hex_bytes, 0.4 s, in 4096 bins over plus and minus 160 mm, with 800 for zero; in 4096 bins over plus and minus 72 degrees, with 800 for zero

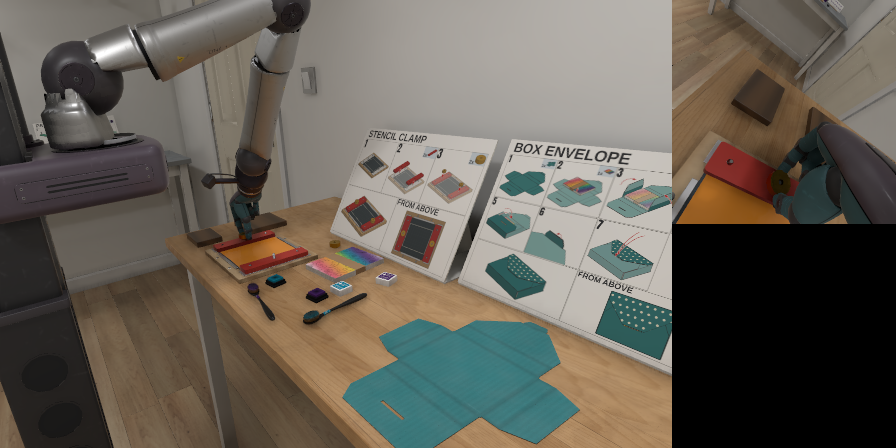R -269 382 1113, -1 100 0, -48 0 88, 9, tips 8 29 123, 15 63 124, 7 45 63, -10 41 57, -22 42 51. Base. Camera 419, -2 32 95, 100 8 0

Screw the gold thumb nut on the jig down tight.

7E68077F67FA7EFD35FFF7D97FD8028008008008008008007FF8117FC800800800800800800
